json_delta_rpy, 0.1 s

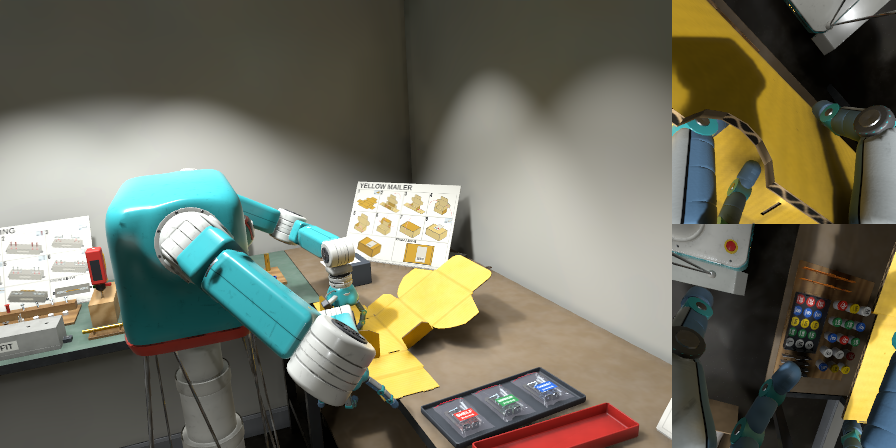R 294 -227 812, 16 20 -97, 86 -51 4, 126, tips 0 -73 123, 97 0 107, 0 84 117, 7 0 111. L 371 67 835, 1 0 -100, -100 -3 -1, 60, tips 0 37 123, 36 0 123, 0 -37 123, -36 0 123. Base. Camera 27 -1158 1461, 26 93 -26, 95 -29 -8

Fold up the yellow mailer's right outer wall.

{"right": {"position": {"x": -8.3, "y": 0.8, "z": -11.8}, "rotation": {"roll": 1.4, "pitch": -1.2, "yaw": -4.0}}, "left": {"grip": 0.36}}
